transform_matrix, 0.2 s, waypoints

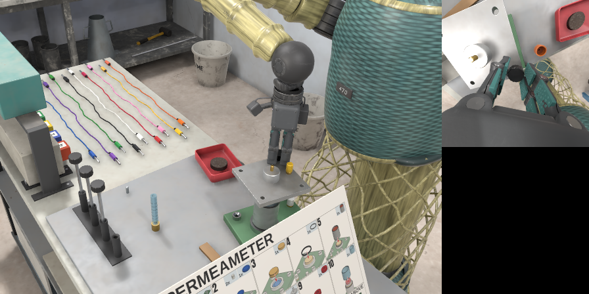R 493 113 211, 1 0 -100, -61 -79 0, 32. Base. Camera 1047 772 840, -41 -69 -59, -87 49 4
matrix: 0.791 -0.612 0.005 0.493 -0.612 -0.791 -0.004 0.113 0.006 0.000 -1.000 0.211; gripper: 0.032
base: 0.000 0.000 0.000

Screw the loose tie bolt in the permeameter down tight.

matrix: 0.565 -0.825 0.005 0.493 -0.825 -0.565 -0.005 0.113 0.007 -0.001 -1.000 0.211; gripper: 0.022
